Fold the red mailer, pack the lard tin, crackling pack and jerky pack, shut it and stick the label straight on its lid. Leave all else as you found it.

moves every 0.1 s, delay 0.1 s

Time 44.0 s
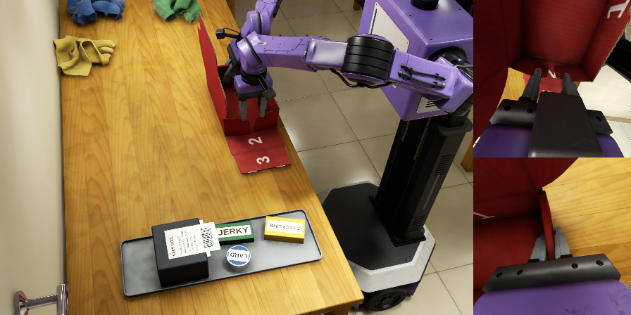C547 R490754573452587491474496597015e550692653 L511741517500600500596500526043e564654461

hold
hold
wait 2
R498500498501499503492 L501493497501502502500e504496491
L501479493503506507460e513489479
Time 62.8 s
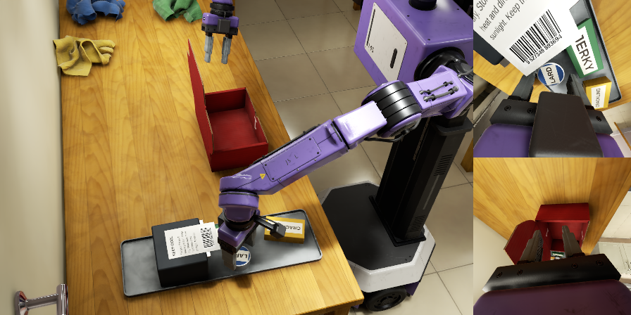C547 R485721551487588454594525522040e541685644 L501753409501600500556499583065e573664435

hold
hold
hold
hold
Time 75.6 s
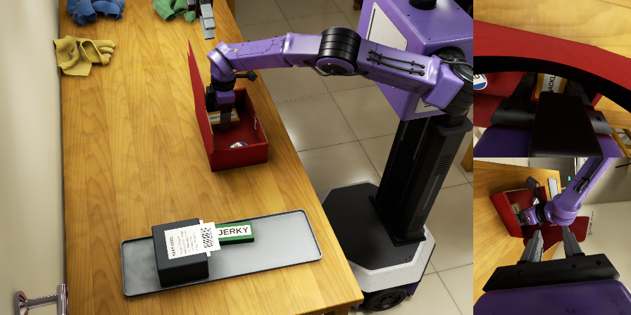C547 R482699555521542412510409459040e542682645 L489756528496600499476500597064e557667488

hold
hold
hold
L500477500
R499499499499501496500 L500455500
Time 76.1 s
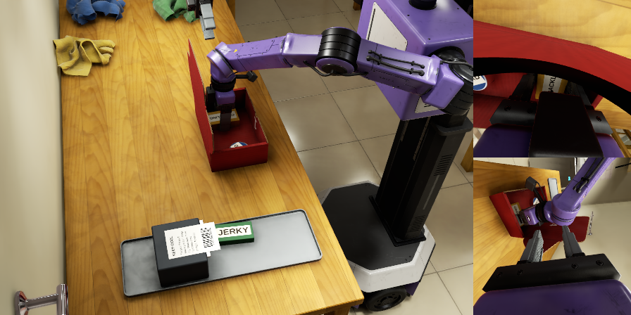C547 R482699555522542412510409459040e542682645 L489756527496600499476500597064e557667488

R495493495496505477500e490504489 L500436498
R489486489492509456500e485509481 L503433491
R484483483489512439500 L513445468
R479484479488514431500 L524462442500501499500e524453448
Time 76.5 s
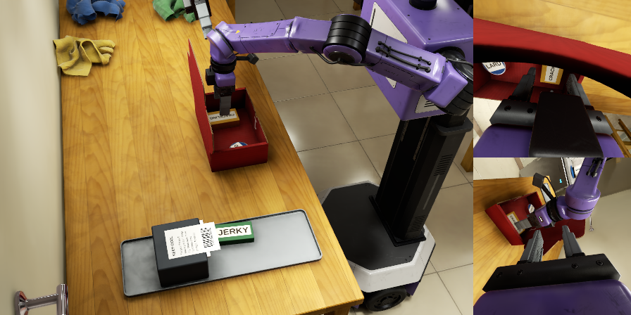C547 R479695552527528408474410465040e539684641 L490736525495600499476500597064e561655484

R478489476492514427500 L533477421500502499500e529456433
R477493473497513426500 L536485412e533464428
R477496470505510426500 L535490409500503499500
R478499469510506429500 L531494409
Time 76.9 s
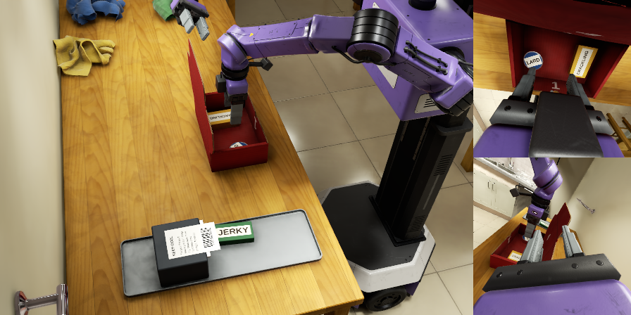C547 R473693545526504404419447476040e535687635 L498730503495600499478500597064e568645469

R485500469509503448500 L527497410500503498500
R493500469506501469500 L524500409e535497441
R501500469 L519502408500503498500e532506443
R505500471 L513504405500503499500e528513447
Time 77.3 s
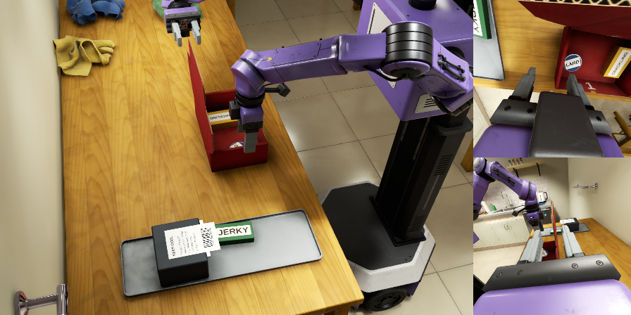C547 R469693534524500403403500476040e531686625 L507729472496600499481500598064e582640445

R505500479 L501509403500504499500e519522455
R503500488500501500460 L488514402500503499500e507529464
L477523409499503499500e491537475
L471533421499503499500
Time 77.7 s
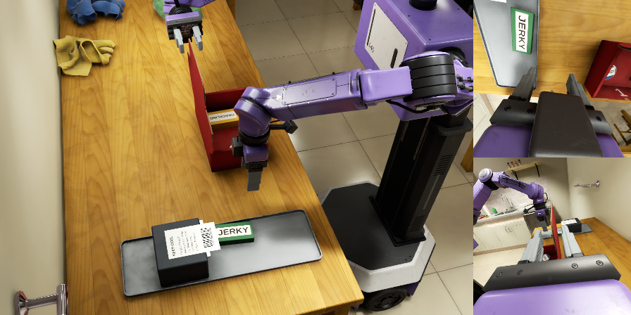C547 R470693529524500403403501476007e530685624 L506732443496600500485499599064e586648433

L474544442
L480551462
L488541479
hold
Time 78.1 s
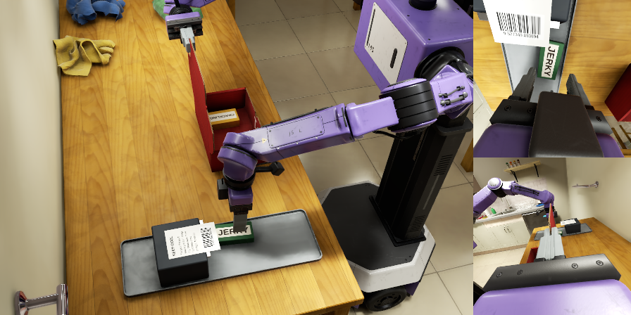C547 R470693529523500403403501477002e530685624 L499746427498600500487499599064e579660431

hold
hold
hold
hold
hold
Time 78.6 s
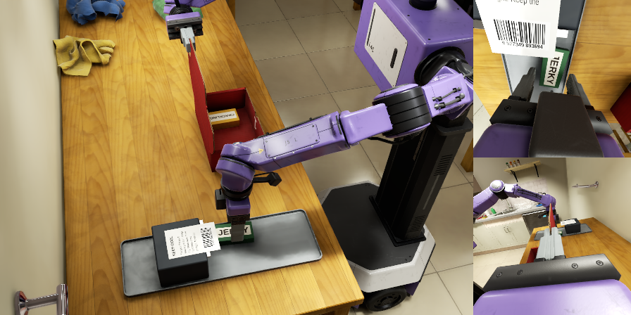C547 R470693529523500403403501477002e530685624 L498748426497600500487500599064e578661431

hold
L500510501500500500497
L500518500500500500496
L501520497
L501516494500500500497
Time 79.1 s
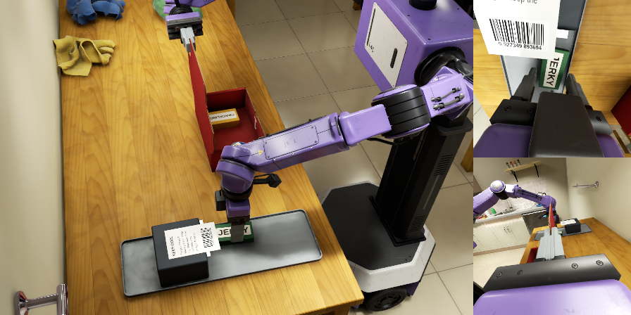C547 R470693529523500403403501477002e530685624 L499751427497600500487500599060e577663431

L501513494
L501512496
hold
L500505499
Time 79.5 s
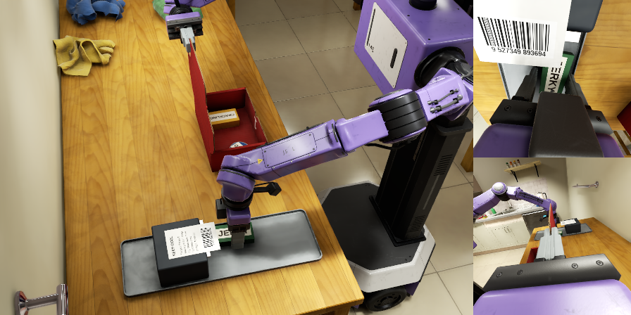C547 R470693529523500403403501477002e530685624 L499756425497600500487500599057e576665431

hold
L500501500
hold
hold
L500500500500500500497
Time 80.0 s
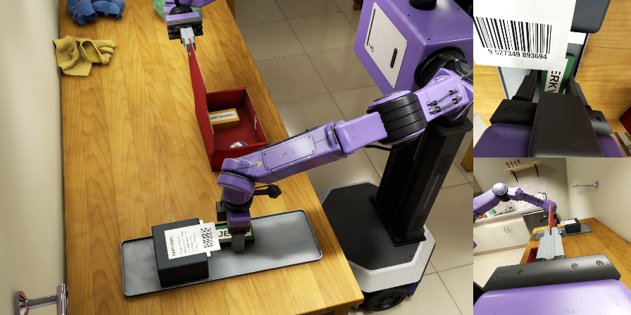C547 R470693529523500403403501477002e530685624 L499757425497600500487500599057e576665431

L500500500500500500496
hold
L500500500500500500497
hold
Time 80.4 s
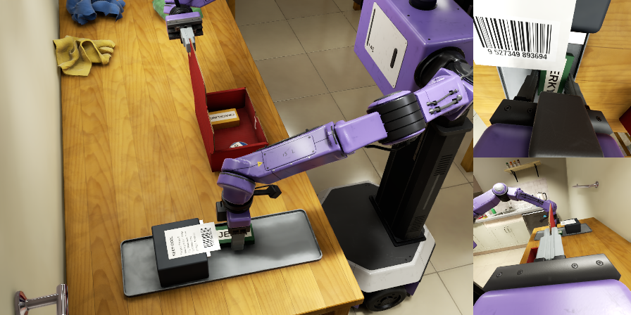C547 R470693529523500403403501477002e530685624 L499757425497600500487500599050e576665431

L500500501500500500497
hold
hold
hold
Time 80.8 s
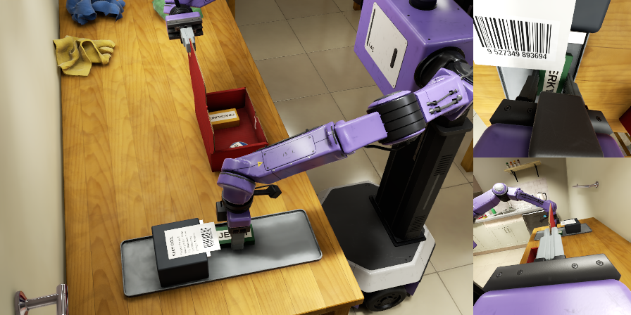C547 R470693529523500403403501477002e530685624 L499757425497600500487500599049e576665431

hold
L500486500
L501470502e509487497
L510450512e519471496
L520438527500499500500e528459497
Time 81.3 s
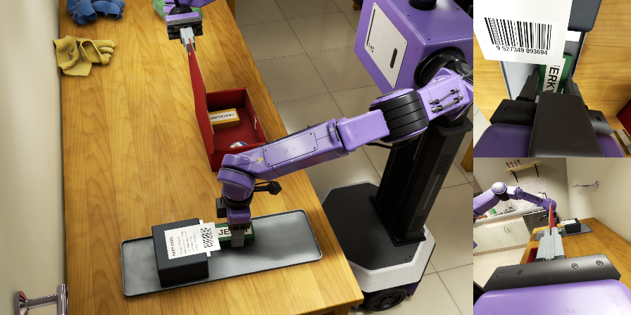C547 R470693529523500403403501477002e530685624 L499750426497600500487500599049e578662430

L527441544500497500500e530454501
L530452560e526456508
L527465576500496499500e515460518
L521475588500496499500e504465528
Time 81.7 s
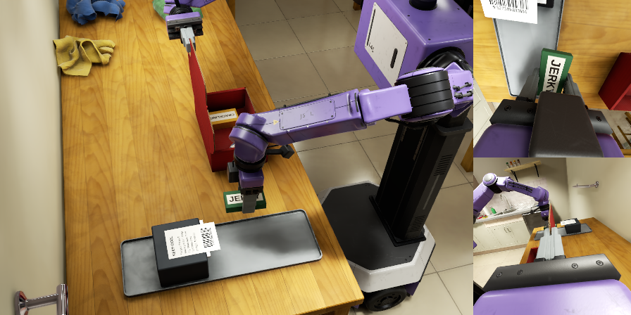C547 R470693529523500403403501477002e530685624 L506735439496600499484500599049e585651431

L510484594500496499500e490473538
L499491596500496499500e479481546
L487497596e468491553
L478501597501497499500e462500559
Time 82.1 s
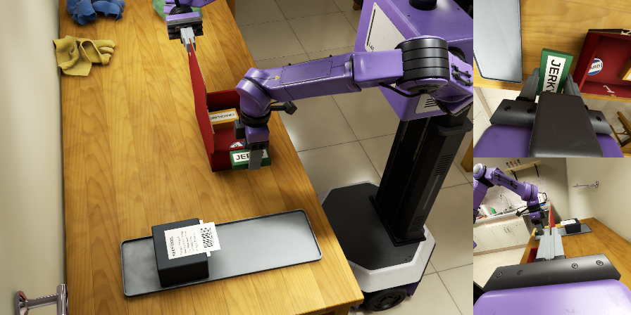C547 R470693529523500403403501477002e530685624 L508729471497600498480501598049e582641445

L472504596501497500500e460509563
L469508593501497500500e461517564
L471520583e463526559
L474534570501498500500e466534552
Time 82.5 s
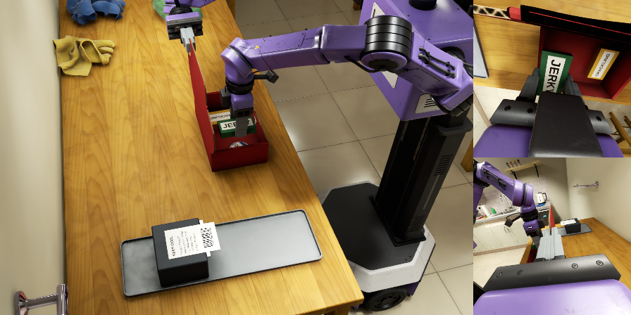C547 R470693529523500403403501477002e530685624 L498731498498600498477501597049e569644464

L482556548e470540538
L490571528e475542525
L496566513e482535514
L498550505e488527507
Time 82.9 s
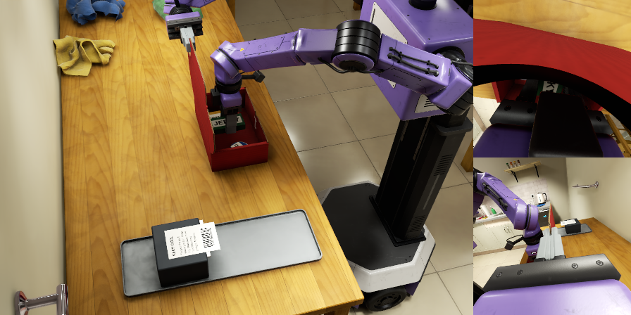C547 R470693529523499403403501477002e530685624 L494747510498600499475501597049e562654473

L499528501
L500514500500500501511
L500505500
hold
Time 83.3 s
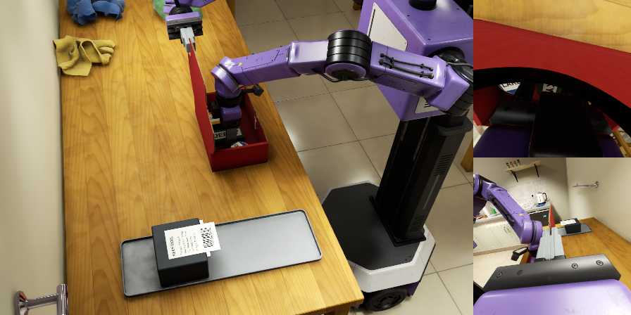C547 R470693529523500403403501477002e530685624 L494756511497600499475500597060e559660475

hold
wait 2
L500478500
L500455500
L500436498
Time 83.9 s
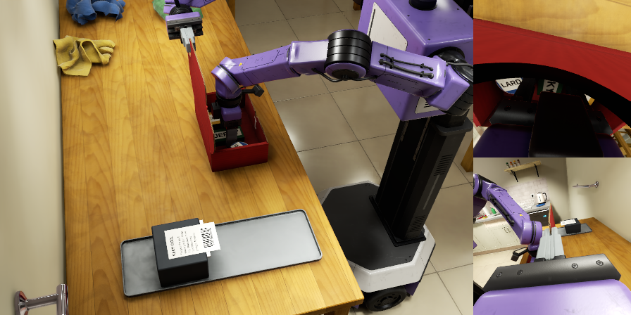C547 R470693529523500403403501477002e530685624 L494754511497600499475500597060e560658475

L502431493501503501480
L508436473503516504500e526465461
L516445452505531507500e535469432
L520452438507543510500
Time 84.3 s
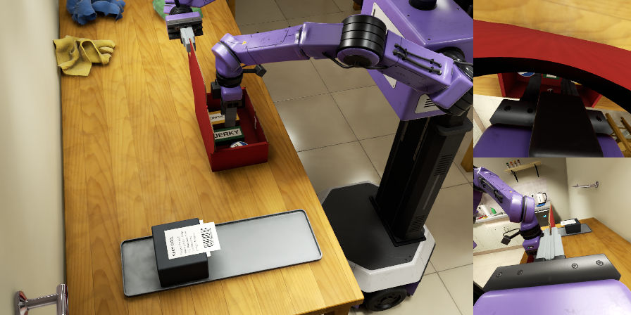C547 R470693529523499403403501477002e530685624 L495734507495600501483498599040e567646465

L520456435509550512500
L517459440509552513500
L513460448509553513500
L505460453509553513500
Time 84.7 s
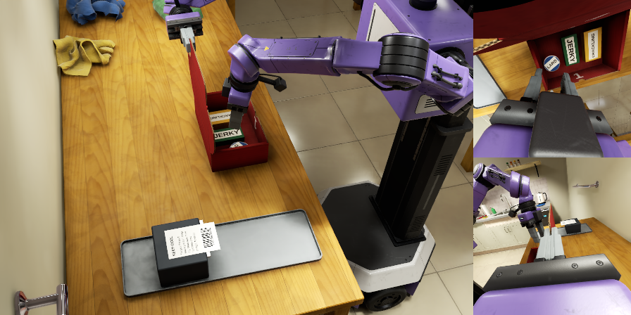C547 R470693529523500403403501477002e530685624 L501720488486598515534490593040e582645439

L497459456509553513500e520531455
L486461459509553513500e504532472
L475465462508551513500e488530490
L461477468507543511500e470527511
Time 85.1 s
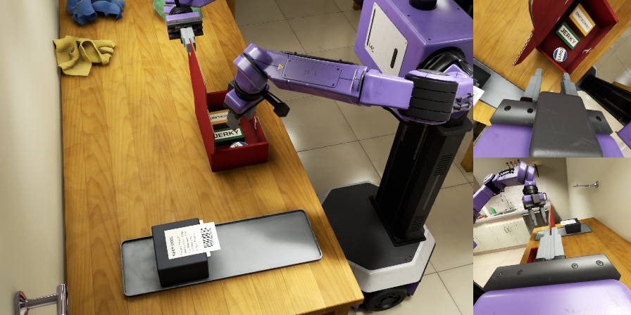C547 R470693529523500403403501477002e530685624 L500707474486593533581491559040e586655428

L452490476506534509500e457526527
L460508489504521506500e463523525
L474521501
L488530510
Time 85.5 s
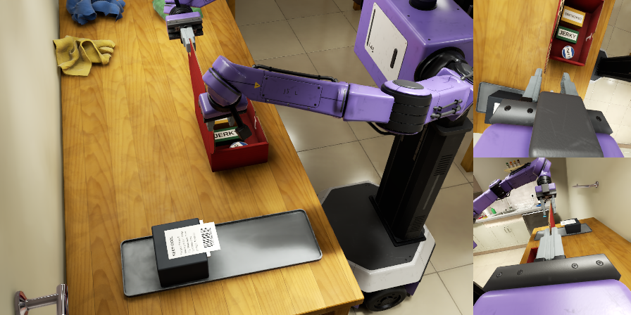C547 R470693529523500403403501477002e530685624 L487704467491590543596497526040e575662434

L495532512
L497524510
L498514506500500500460
hold
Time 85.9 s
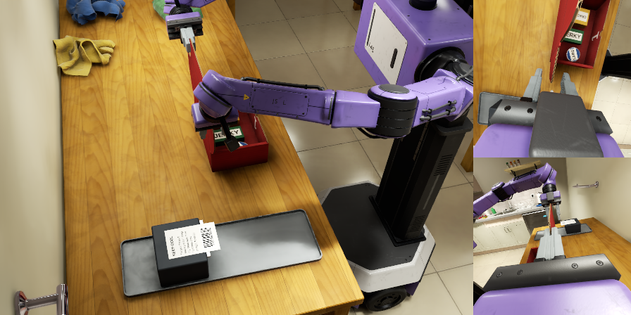C547 R470693529523500403403501477002e530685624 L485712470491590543597498525040e573665435

hold
hold
R501501501500499504500
R506502502495499522500
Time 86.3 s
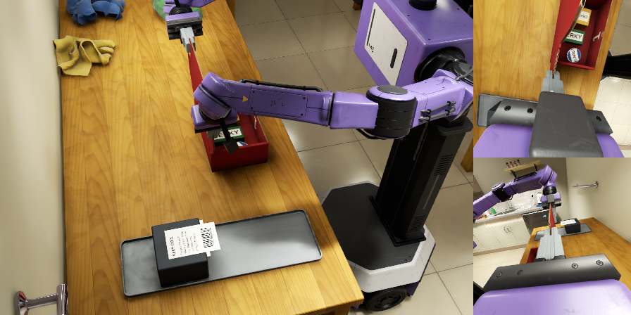C547 R470693529523500403403501477002e530685624 L485713470491590543597498524002e573665435

R513504503491499542500
R518508504487499559500e508513518 Le500501500
R520512505485499568500e510517520
R518517505484499572500e509520517
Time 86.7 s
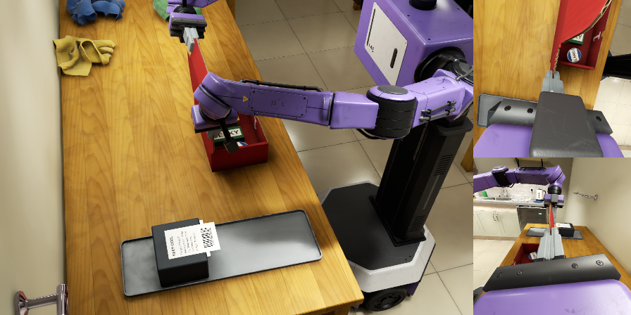C547 R474693530523500403411459479002e532688629 L485713470491590543597498524002e573665435

R516520504484499573500e509522514
R512524504484499573500
R508526503484499573500
R503527501484499573500
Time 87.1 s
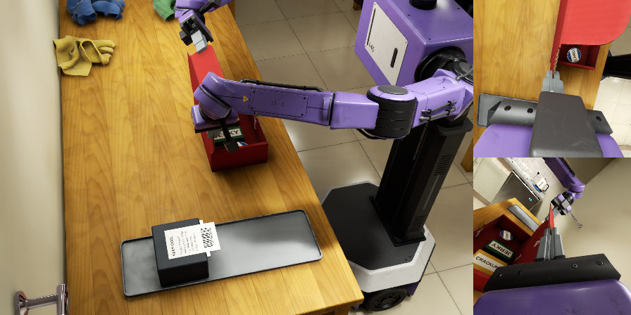C547 R479699531524499403467406493002e535695633 L485713470491590543597498525002e573665435

R498527500484500573500
R493526499484500573500
R490524498485500569500e498524486
R491518498489501551500
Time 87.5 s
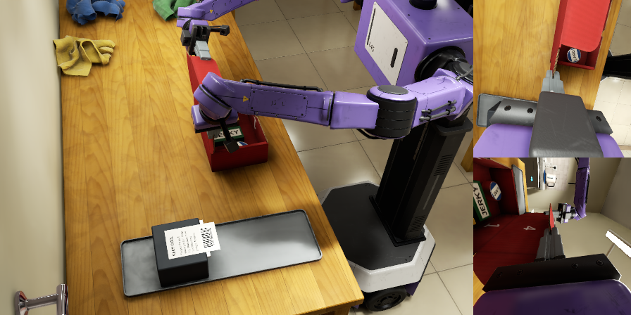C547 R479705531525499403533406510002e535700631 L485713470491590543597498525002e573665435

R495511499495501528500
R500503500501501499500
R504497501506500478512
R505496501506500476500 L500501500500500499500
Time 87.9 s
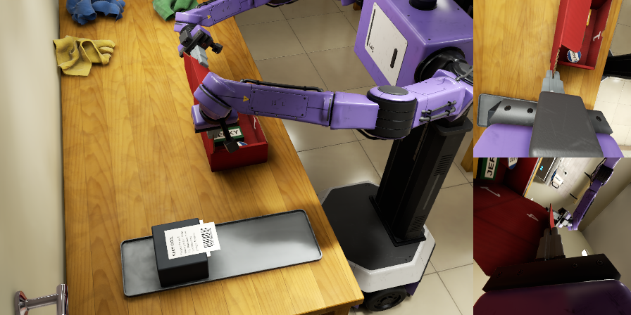C547 R477709531524500403565426516007e535704630 L485713470491590543597498525002e573665435

R503497504505499483500
R499496522506498490500
R496494542509496495526
R499488553516490511500
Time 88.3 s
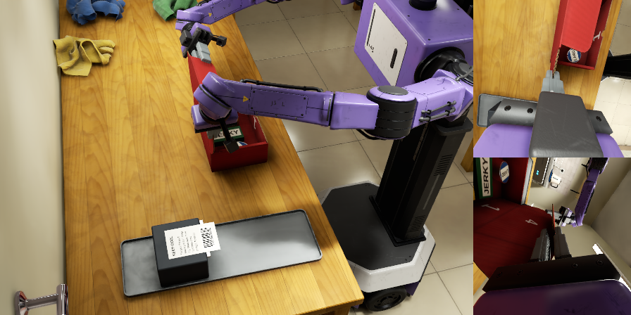C547 R478708532525501403550414512014e535702631 L485713470491590543597498525002e573665435

R504484551523482528500
R505483539529476542500
R498485528532473549500e486457478
R488488517533472551500
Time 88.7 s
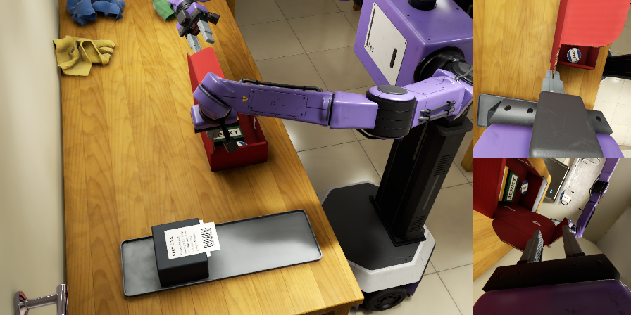C547 R478703548537532413571429504040e533689632 L485713470491590543597498525002e573665435

R477491510533472552500
R466498502533472553500
R460505496532473551500
R468515491524480538500
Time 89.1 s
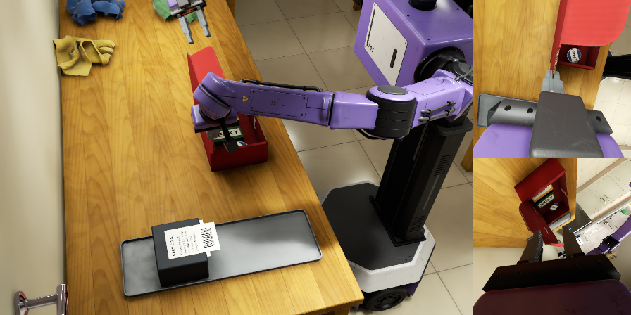C547 R473702551531571437594469511040e530680622 L485713470491590543597498525002e573665435

R481523488
R493529488e496511494
R500531488503498504500
R502523491
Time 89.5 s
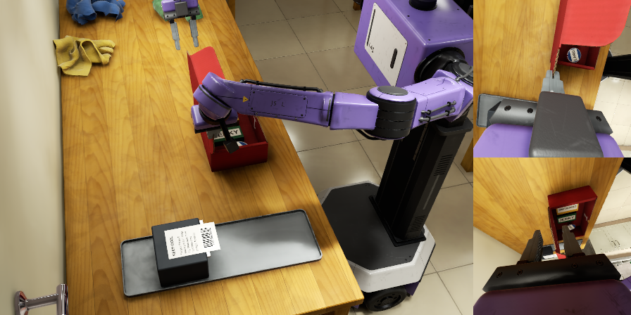C547 R466709548513590457597497524040e528678615 L485713470491590543597498525002e573665435

R501514494500500501460
hold
R500502499500500500500
hold
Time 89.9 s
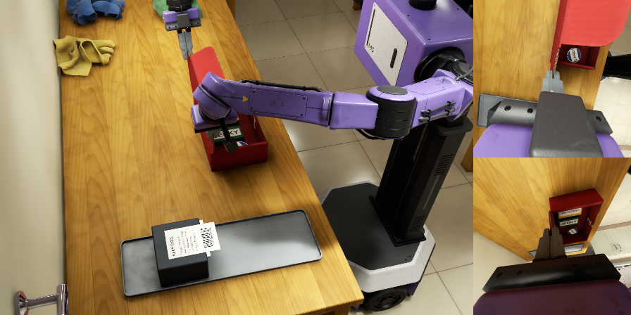C547 R466713546512590458597498524002e528680615 L485713470491590543597498525002e573665435

hold
hold
R506501500500514501500 L505501502500486501500
R511501500500528502500 L510501504499472502500
R515501499499539503500e517499548 L513501507499461503500
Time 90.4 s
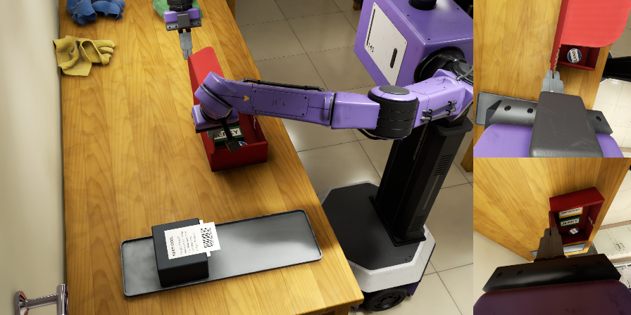C547 R467713546507590457599499513002e529679620 L486713471486590541594499535002e576663432

R516501498499544504500 L514501509499456504500
R515502495498545505500 L511502511500455505500e532471489
R513502493497546506500 L509503512501454506500
R513503490495545507500 L507504514501454508500
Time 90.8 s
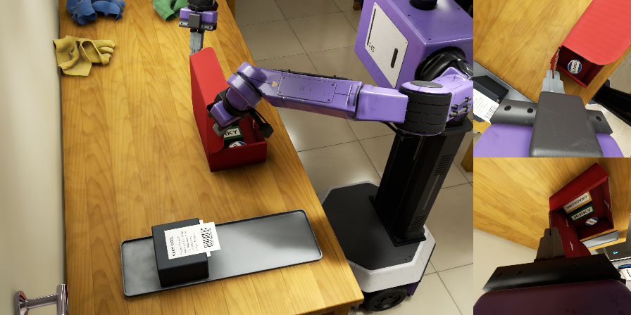C547 R471713546485589457596502472002e533678630 L489713473466589531571503570002e585657427

R512504489494545508500e509491513 L506505515502454509500
R511505487492544509500 L504506517503455511500
R510506486491543510500 L503507517503456512500e504444561
R509508485489540512500 L502508516504460515500
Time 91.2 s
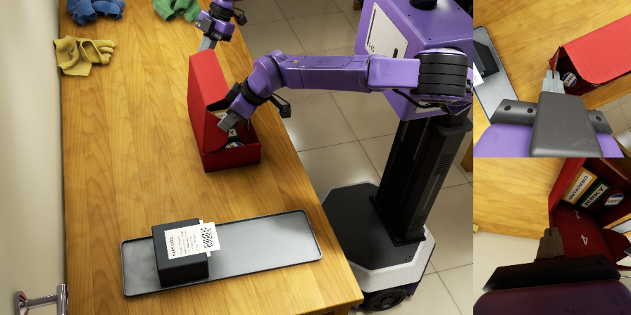C547 R476715542455583468566506425002e537674635 L492715479445583507522507597002e590638439

R508509485488536514500 L502510515505464517500
R507512487488530516500 L503512512504470519500e498467584
R507514490488524517500 L504515509503476520500e492487556
R507515493488519519500 L504516508502481521500e483505522
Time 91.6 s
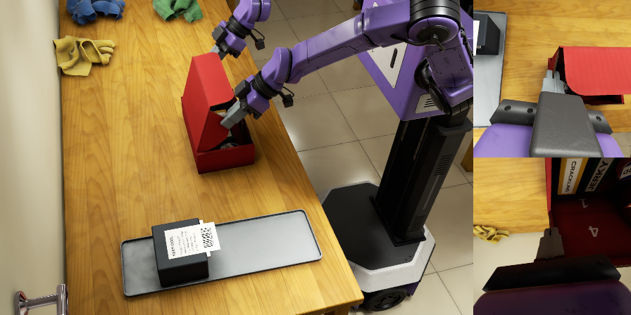C547 R479718538433571478534503406002e535673632 L493718483431571487485504599002e590626463

R506520495488515523500 L504521505501485525500e472519502
R506527497488510530500 L504528503498489532500e458532502
R506528499489506531500 L505528504497494532500
R505521501492503523500 L504521504499497524500
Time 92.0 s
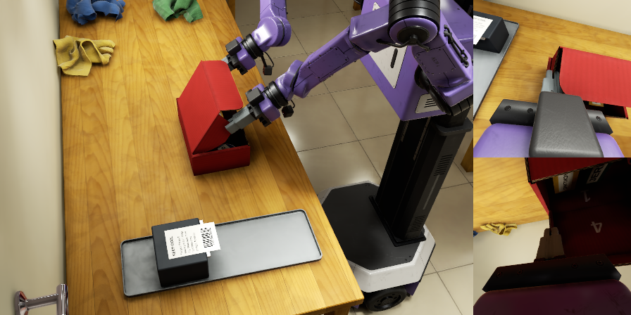C547 R481725537416551480522499403002e533677630 L494724484417550477473500596002e583630464

R503510501495502512524
R501503501
hold
L500500501
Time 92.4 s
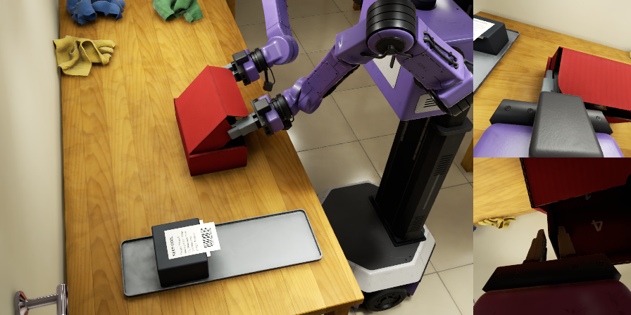C547 R482728537409536479521496402026e532683629 L495728485410537475472496596002e575637466

R504499501 L500500501500500500500
R512496503
R520494505
R525492506
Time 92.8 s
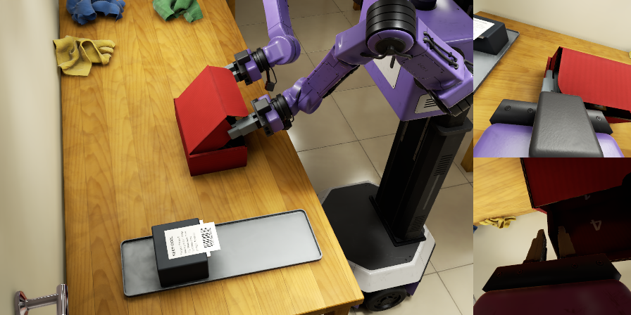C547 R484728538409536479521496402026e532683629 L495728485410537475472496596002e575637466

R523491517497499496500e513498523
R514490541490498486500e538496557
R506486552486495476474
R500478544485492467500
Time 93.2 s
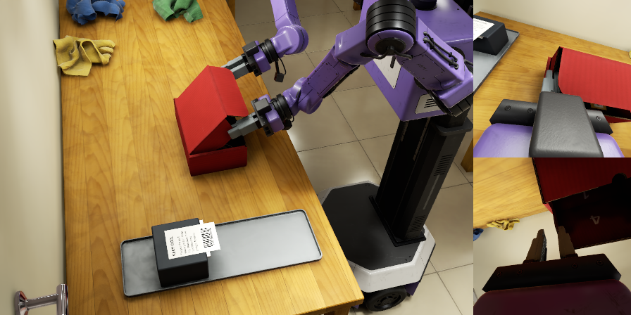C547 R490725547414545475521488403026e541682643 L495728485410537475472497596002e575637466

R499469526487488461500
R494462507492487458500
R488459490501487457500
R482458479509487458500e467460454
